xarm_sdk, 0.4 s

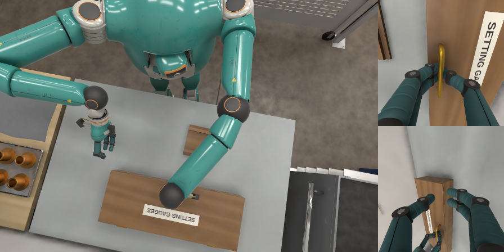R 449 -248 1024, 62 -16 -77, -74 19 -64, 23, tips 0 -21 146, 12 19 146, -12 19 146. L 615 1 956, 9 -1 -100, 96 -25 9, 0, tips 0 5 144, 12 -2 146, -12 -2 146. Base. Camera 502 54 1804, -17 1 -99, 5 100 0
right.set_servo_cartesian([449.3, -248.3, 1024.5, -140.0, 0.2, -104.3])
right.set_gripper_position(155)
right.move_thumb(0.0, -20.7, 145.6)
right.move_index(11.5, 19.5, 146.4)
right.move_middle(-11.5, 19.3, 146.4)
left.set_servo_cartesian([614.6, 1.2, 956.2, 174.7, -0.7, 75.5])
left.set_gripper_position(0)
left.move_thumb(0.0, 5.0, 144.3)
left.move_index(11.5, -2.0, 145.8)
left.move_middle(-11.5, -2.1, 145.7)
base.move(0.0, 0.0, 0.0)

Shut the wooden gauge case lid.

right.set_servo_cartesian([449.1, -248.2, 1024.9, -139.9, 0.2, -104.3])
right.move_thumb(0.0, -20.3, 146.0)
right.move_index(11.5, 19.1, 146.4)
right.move_middle(-11.5, 19.1, 146.4)
left.set_servo_cartesian([615.6, 1.1, 957.2, 174.6, -0.2, 75.5])
left.set_gripper_position(38)
left.move_thumb(0.0, 15.3, 145.4)
left.move_index(11.5, -13.2, 146.9)
left.move_middle(-11.5, -13.4, 146.8)
base.move(-0.1, 0.0, 0.0)
